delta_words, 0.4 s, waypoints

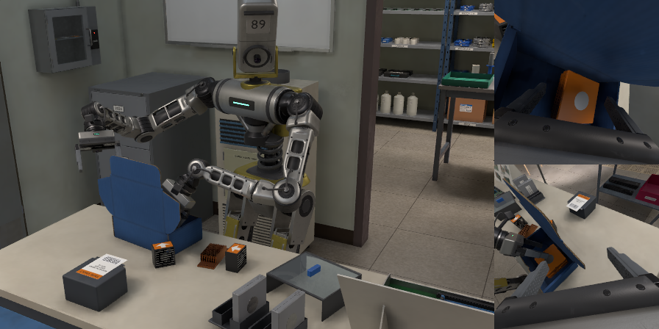R -476 559 1630, 23 68 -69, -94 -3 -34, 110. L -292 715 1563, -65 75 -13, -69 -51 51, 110. Base. Camera 791, 0 32 95, 100 1 0

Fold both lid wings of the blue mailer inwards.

R left 1 tipaway 0 L right 10 up 56 away 4 cw 1 B500500500
